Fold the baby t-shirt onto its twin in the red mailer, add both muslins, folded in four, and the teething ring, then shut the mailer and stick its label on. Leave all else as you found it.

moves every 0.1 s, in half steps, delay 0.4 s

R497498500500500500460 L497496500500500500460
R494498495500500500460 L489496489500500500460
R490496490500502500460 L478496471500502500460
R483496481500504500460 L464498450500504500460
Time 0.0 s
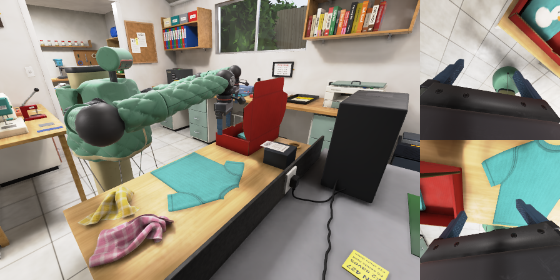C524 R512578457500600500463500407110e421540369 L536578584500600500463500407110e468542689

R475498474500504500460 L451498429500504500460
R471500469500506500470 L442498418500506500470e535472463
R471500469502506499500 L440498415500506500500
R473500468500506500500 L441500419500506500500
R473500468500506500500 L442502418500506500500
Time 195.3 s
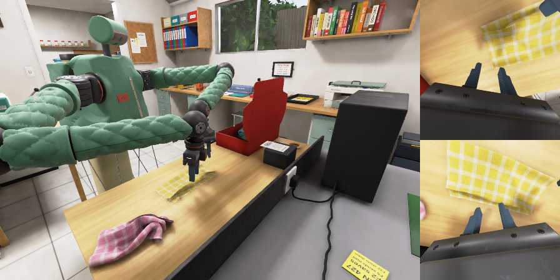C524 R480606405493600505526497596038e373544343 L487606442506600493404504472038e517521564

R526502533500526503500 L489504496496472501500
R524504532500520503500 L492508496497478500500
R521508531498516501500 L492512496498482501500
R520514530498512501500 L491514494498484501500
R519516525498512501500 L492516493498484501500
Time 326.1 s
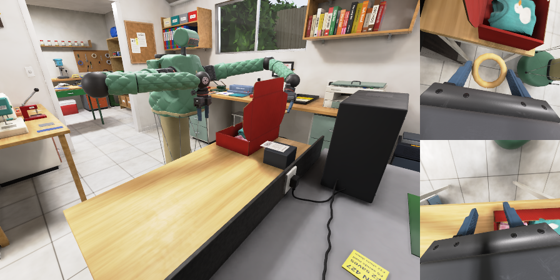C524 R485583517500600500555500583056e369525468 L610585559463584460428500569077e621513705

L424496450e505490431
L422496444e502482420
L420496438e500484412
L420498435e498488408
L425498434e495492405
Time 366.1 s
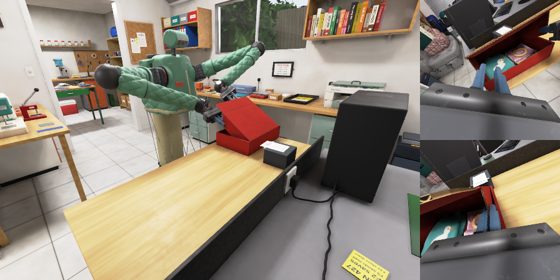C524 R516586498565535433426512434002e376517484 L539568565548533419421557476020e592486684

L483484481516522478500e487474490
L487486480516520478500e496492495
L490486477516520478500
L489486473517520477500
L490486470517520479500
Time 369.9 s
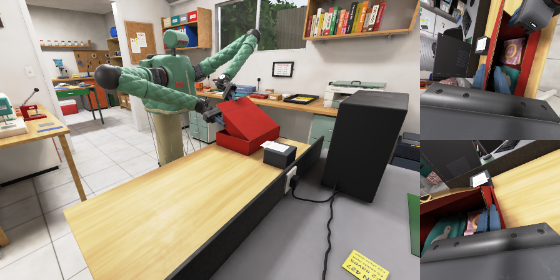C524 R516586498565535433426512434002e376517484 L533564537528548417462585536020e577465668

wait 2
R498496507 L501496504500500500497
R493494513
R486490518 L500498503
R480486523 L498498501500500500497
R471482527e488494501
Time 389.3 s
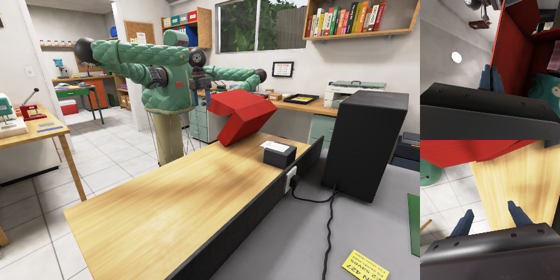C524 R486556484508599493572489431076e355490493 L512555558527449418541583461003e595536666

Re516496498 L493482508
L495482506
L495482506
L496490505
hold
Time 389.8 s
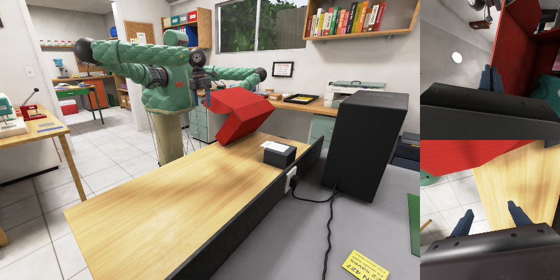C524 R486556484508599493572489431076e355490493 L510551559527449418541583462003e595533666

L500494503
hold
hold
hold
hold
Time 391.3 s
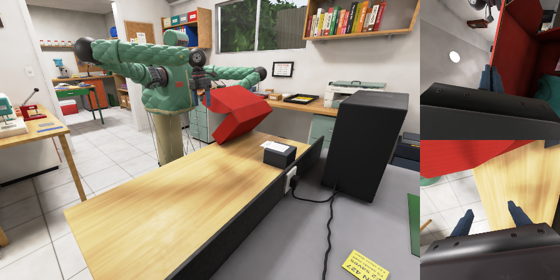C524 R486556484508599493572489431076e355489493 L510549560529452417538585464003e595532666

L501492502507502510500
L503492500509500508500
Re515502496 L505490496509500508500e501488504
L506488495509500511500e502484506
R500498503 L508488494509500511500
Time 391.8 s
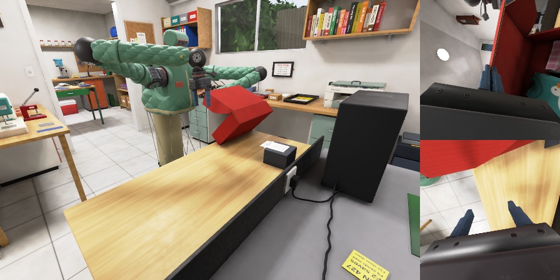C524 R486556484508599493572489431076e355489493 L510548560532463413529591472003e595532668

L509488496509500508500
L511488494508500507500
L512488493506500508500
L513488490505500506500
L514488489505498506500
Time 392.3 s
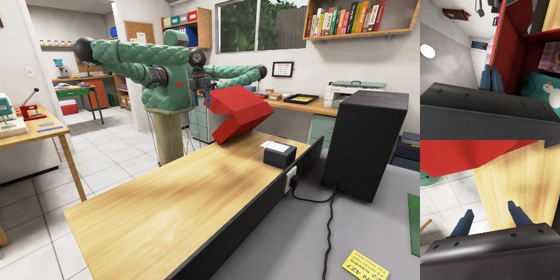C524 R486556483508599493572489431076e355489493 L511547558536475410520596481003e596528669

L516486488505498506500
L517486487505500506500
L517486487505500506500e504484512
L519488485505500506500e503480510
L519488485505498506500e503486508
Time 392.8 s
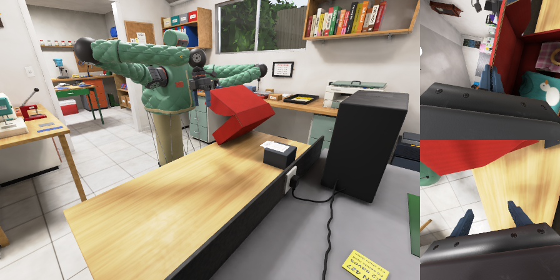C524 R486556484508599493572489431076e355489493 L514544555537484408513598488002e597525672

L519488485505498506500
L519488488505498506500
L519490488504500505500
L517492487504500505500
L516492488505498506500
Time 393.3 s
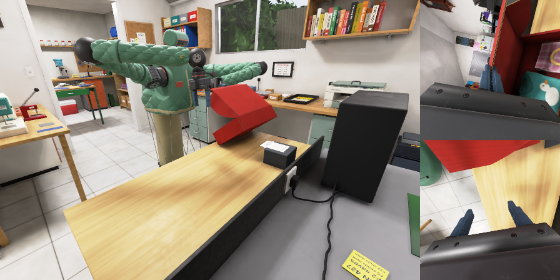C524 R486556484508599493572489431076e355489493 L519542550537492408506600494002e597521675

L516490488505498506500
R500496503 L517490487505500506500e498486504
L517492487504500505500e501490504
L517492487504500505500
L519492488505498506500
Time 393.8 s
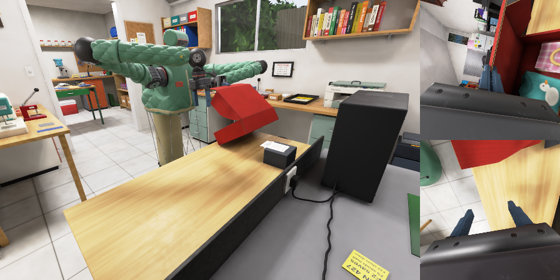C524 R486556484508599493572489431076e355489493 L524540546538499407500600499002e597518677

L520494487505498506500
L519494485505500506500
L519492485505500506500
L517492487505498506500
L517494487504498505500
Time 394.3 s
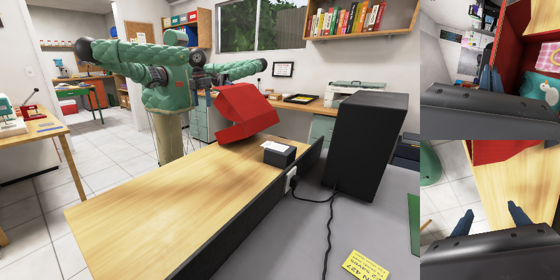C524 R486556484508599493572489431076e355489493 L529539542538507408495600505002e597515678

L514496489504500505500e499494498
L509496496502500503500
L504496499
hold
hold
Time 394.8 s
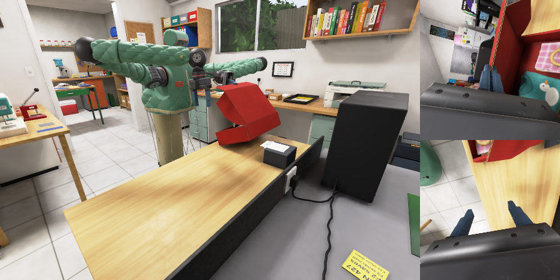C524 R486556484508599493572489431076e355489493 L533538537538514408489599510002e597513679

hold
hold
L501496504
hold
L501498504
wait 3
L504496502501500502500
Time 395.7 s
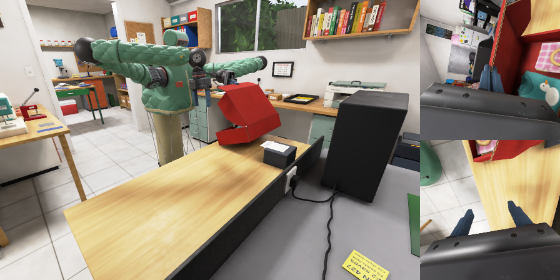C524 R486556484508599493572489431076e355489493 L535538536537516409487598512002e597512680

L508496497
L512496493502498503500
L514496489504498505500
L514496489505500506500
L514496489505500506500
L514496489504500505500
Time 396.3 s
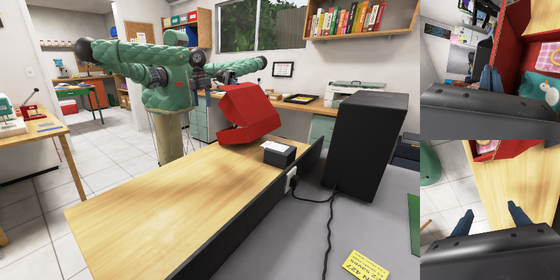C524 R486556484508599493572489431076e355489493 L536538535537517409486598513002e597511680

L516498488504500505500
L516498488504498505500e498496491
L516496488504498505500e498490494
L514496489504500505500e498494494
L517496489505500506500e498500494
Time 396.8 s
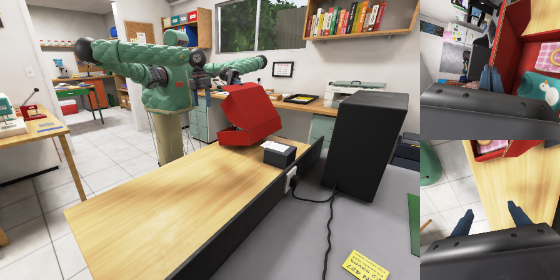C524 R486556484508599493572489431076e355489493 L540538531536524410481596518002e597510680

L517496489505500506500
L516498491504500505500
L514496489504500505500
L514496489504500505500
L516496488504498505500
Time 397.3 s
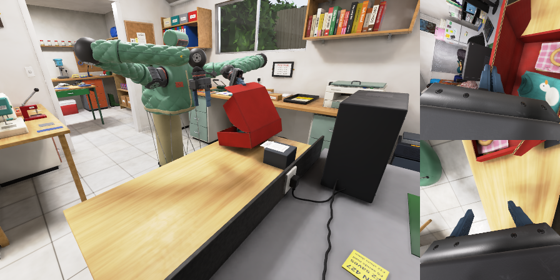C524 R486556484508599493572489431076e355489493 L544539527534531411476594523002e596507679

L516498488505500506500
L514498489505500506500
L514498489504500505500
L514500489504500505500
L514500489503500508500
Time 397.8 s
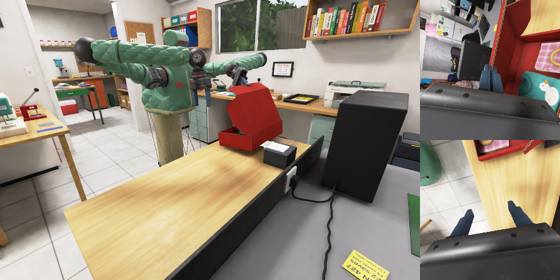C524 R486556484508599493572489431076e355490493 L548539523533537413471591528002e596505678

L514500489503500508500e496492488
L516502491504500505500e495496484
L516502491504500505500
L516504491505500506500
L514502492504500505500
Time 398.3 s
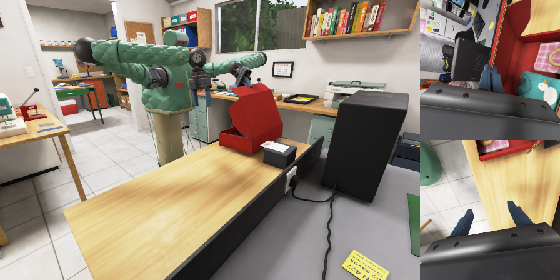C524 R486556484508599493572489431076e355490493 L552540519530544415465588533002e595504677

L508500494502500503500
L504498499
hold
hold
hold
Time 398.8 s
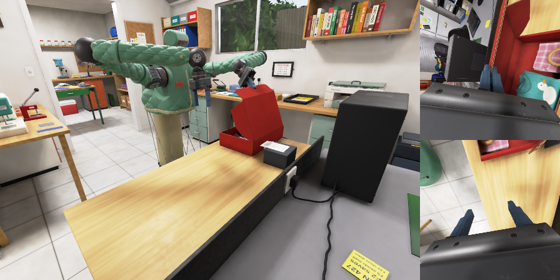C524 R486556484508599493572489431076e355489493 L556542516528550418461584538002e594502676

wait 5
R510502513498500501497
R523510523
R537520535500500500497
R546526540e565490493
R550530545500500500497
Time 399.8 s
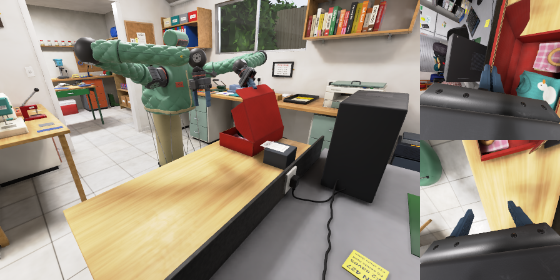C524 R486556484508599493572489431076e355489493 L556542516528550418460584538002e594501675

R547528542
R544530542500500500497
R545532539
R545534539500500500497e572502495
R546536540e576502497
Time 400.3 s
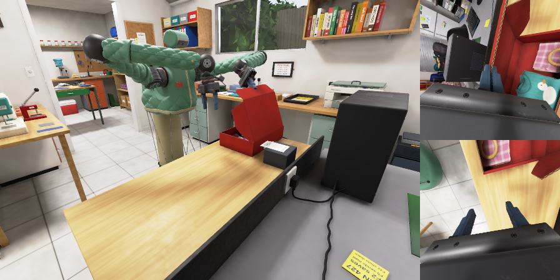C524 R497563493507599493572490431067e366487492 L556542516528550418460584538002e594502675

R548534539500500500497e576506497
R546536538e573512497
R543538533500500500497e572514498
R537536529e567516499
R529536525501500502497e556520497
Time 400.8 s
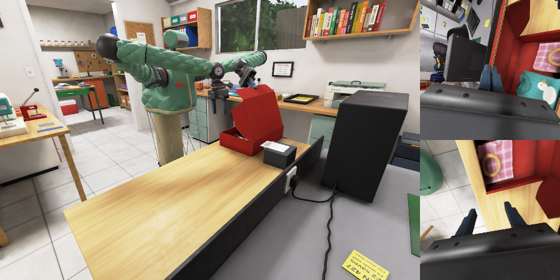C524 R509573502507600493572490431058e381486491 L556542516528550418460584538002e594501675

R523536520e549522498
R518536514503500500497e542520498
R513534510e539522498
R509534508500500500497
R506536508
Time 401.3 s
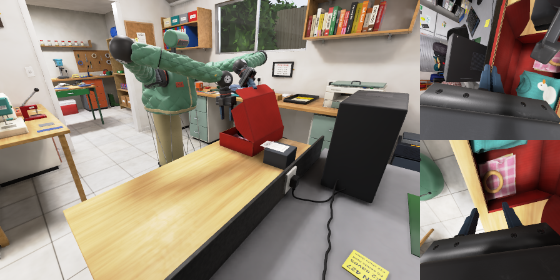C524 R519583509506600494572491431052e396488491 L556542516528550418460584538002e594501675

R505530506501500502497
R502518503
R500508503500500500497
hold
R500496503500500500497
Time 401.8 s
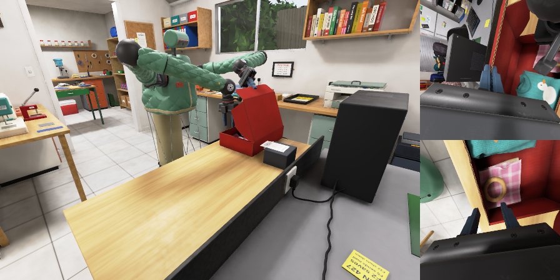C524 R522593511506600495572492431043e402492490 L556542516528550418460584538002e594501675

hold
R500496503500500500497
hold
R500496503500500500497
hold
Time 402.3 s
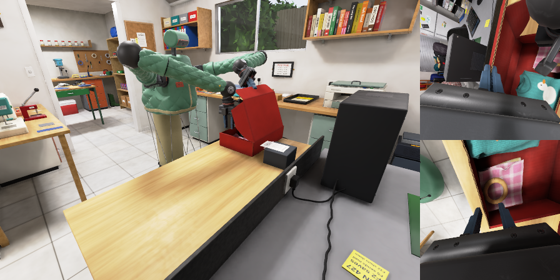C524 R522595511505600495572493431037e403494490 L556542516528550418460584538002e594501675

R500496503500500500497
hold
R498498501498500501497
hold
R500496503500500500497
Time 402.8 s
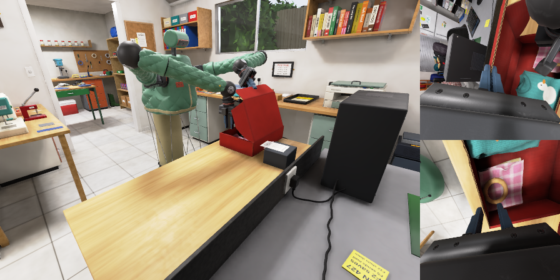C524 R522595511505600496572493431028e403494490 L556542516528550418460584538002e594501675

hold
R500496503499500498497
hold
R500498503500500500497
hold
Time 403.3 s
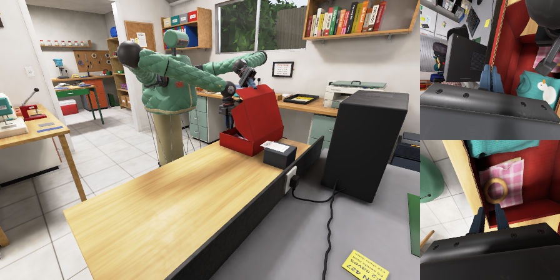C524 R522595511505600495572493431022e404494490 L556542516528550418460584538002e594501675

R500496503500500500497
hold
R500496503500500500497
hold
R500498503500500500497
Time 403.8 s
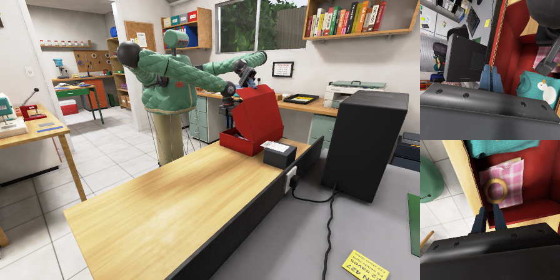C524 R522596511505600495572493431013e403494490 L556542516528550418460584538002e594501675

hold
R500496503498500501497
R502496506500500500500
R510496513505500496500
R515496519511500494500
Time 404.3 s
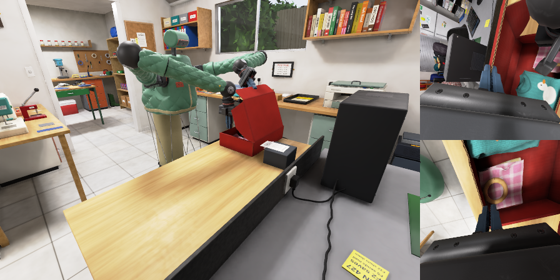C524 R522596511505600495572493431005e403494490 L556542516528550418460584538002e594501675

R522496526516500491500e515524496
R525498529517500489500
R523498527519498488500
R521498524520498490500
R516496521520500490500
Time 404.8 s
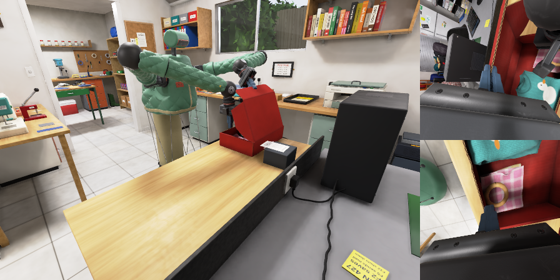C524 R525595514508600500572495431000e404496489 L556542516528550418460584538002e594501675

R511500517517500489500
R507508510511500491500
R503520508506500495500e512528496
R503526508504500495500e516524498
R502528506
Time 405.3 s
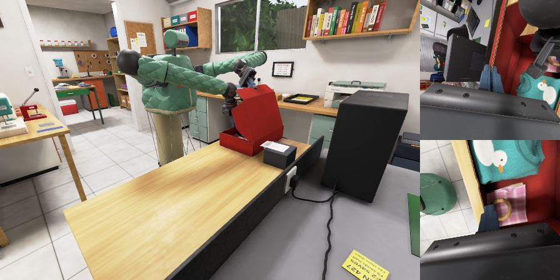C524 R530595519517597517572499431000e402502487 L556542516528550418460584538002e594501675

R496522505502500499500
R495510506
hold
hold
hold
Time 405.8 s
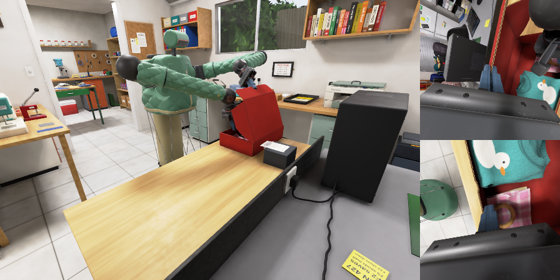C524 R531602520521595522572500431000e401508486 L556542516528550418460584538002e594501675

L498498504496500498500
L498500504492500493500
L498502504490500490500
L498504504486500488500
L496506505485500487500
L496506505485500487500
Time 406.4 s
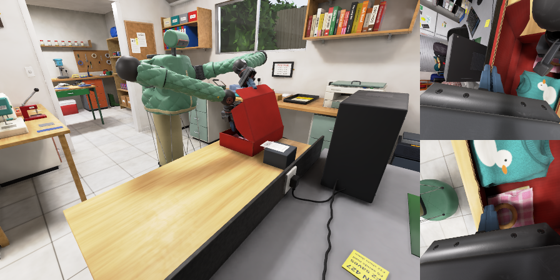C524 R530603521521595522572500431000e401509486 L556542516528550418461584537002e594502675

L498504507486500485500e505532496
L498504504486500485500
L498506504485500487500
L498506504485500487500
L498506504485500484500
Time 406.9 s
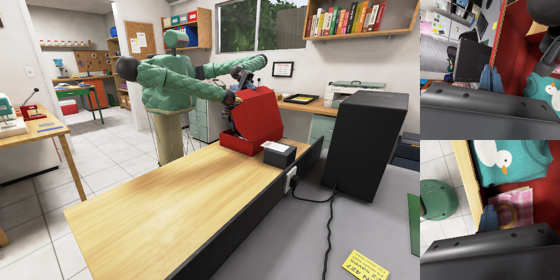C524 R530603521521595522572500431000e401509486 L556544516533538413470591528002e596509675

L498506504486500485500
L500506503486500485500
L500506503485500487500
L500506503485500487500
L500506503486500485500e501532494
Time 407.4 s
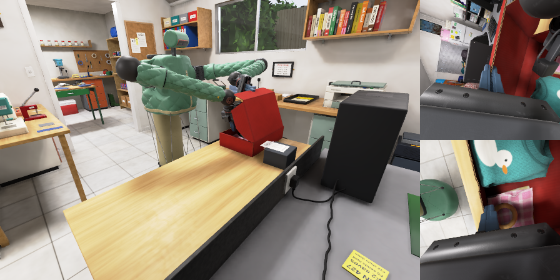C524 R530603521521595522572500431000e401509486 L555546517536523410482597517003e597516675

L501504502489500489500
L500502503491500492500
hold
hold
hold
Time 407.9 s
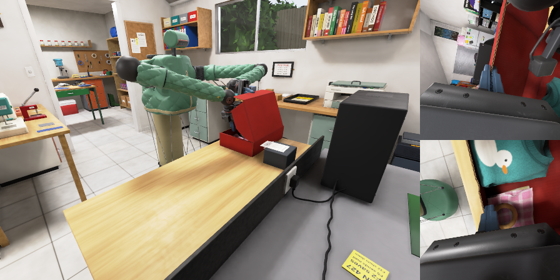C524 R531603521521595522572500431000e401509486 L555548517538507408495600505003e597525675

L501500502496500495500
L501502502492500493500
L501504502490500490500
L501504502487500487500
L501506502486500485500
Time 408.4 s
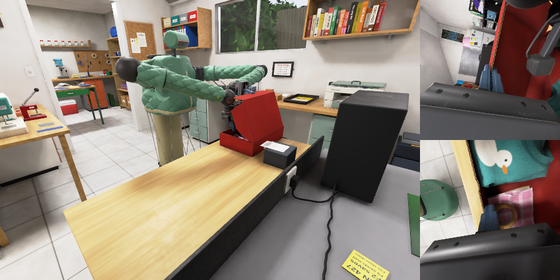C524 R530603521521595522572500431000e401509486 L555548517538502408498600501002e598527675

L501506502487500487500
L501506502487500487500
L501506502486500485500e496528488
L503506500486500485500
L503506500486500485500
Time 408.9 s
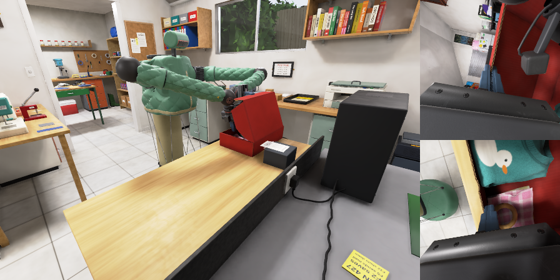C524 R530603521521595522572500431000e401509486 L555550517538489408509599491003e598534675

L503506500487500487500
L503506500487500487500
L504506499486498485500
L504506499486498485500
L504506499487500487500
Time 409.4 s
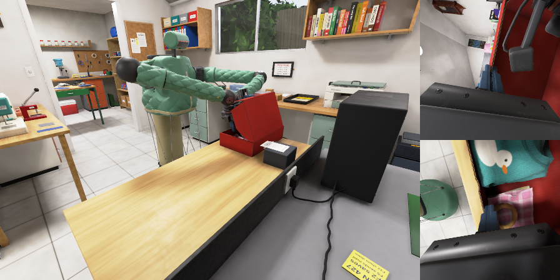C524 R530603521521595522572500431000e400510486 L555552517535473410521596480003e597541674

L504506499487500487500
L503506500487500487500e493516485
L504506499487498487500
L503504500490498490500
L503502500494500492500
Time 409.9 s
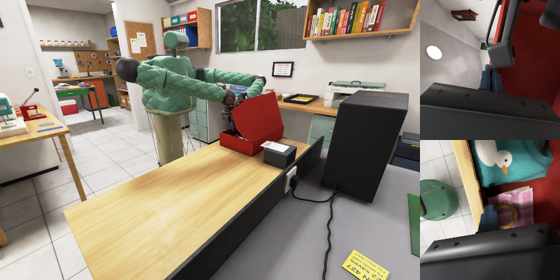C524 R531603521522595522572500431000e400510486 L556554516531459414532589468002e596548672

L503500500496500495500
hold
hold
hold
L500496503504500505500
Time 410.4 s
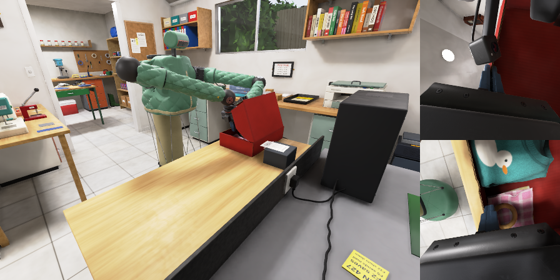C524 R531603521522595522572500431000e401509486 L556555515526448419541582461002e595551670

L498494504509500508500
L498490507514500515500
L498488507517500519500
L498486507519500521500
L496486505519500521500e504470502
